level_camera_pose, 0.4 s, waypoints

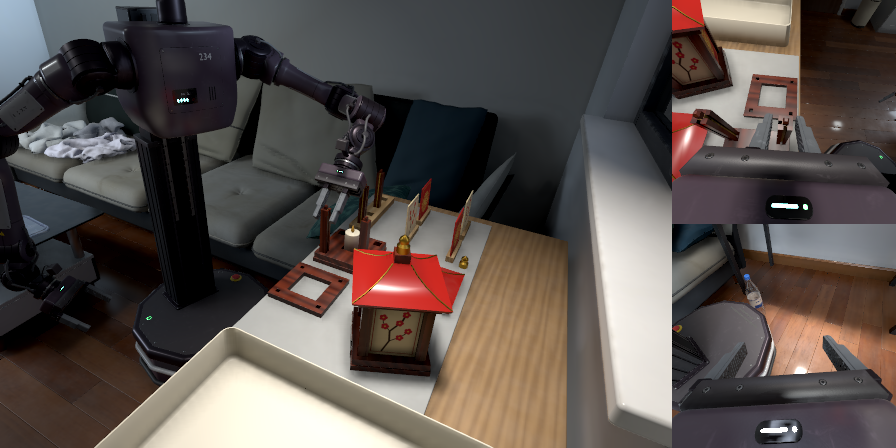R -639 815 858, 82 57 0, 0 0 -100, 110. L 0 444 812, -34 67 -66, -89 0 46, 32. Base. Camera 1338, 3 50 87, 100 -5 0
R340704465582557500500500400110 L500611453466567434411500546032 B500500500

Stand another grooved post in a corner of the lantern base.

L519602485466567435411500547038
